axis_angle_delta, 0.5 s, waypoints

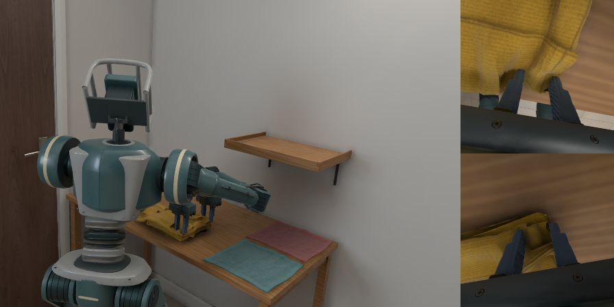R 435 -241 53, -1 1 -100, -50 -87 0, 33. L 299 -158 52, 0 1 -100, -50 -86 -1, 33. Base. Camera -1123 -504 754, 96 11 -24, 14 -99 8

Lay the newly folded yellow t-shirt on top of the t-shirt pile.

right position: -0.2 -0.2 -0.2; rotation: -0.94 0.22 0.27 0.1; gripper: 3.7
left position: -0.2 -0.2 -0.2; rotation: -0.32 -0.74 0.59 0.5; gripper: 3.7
base: 0.0 0.0 0.0
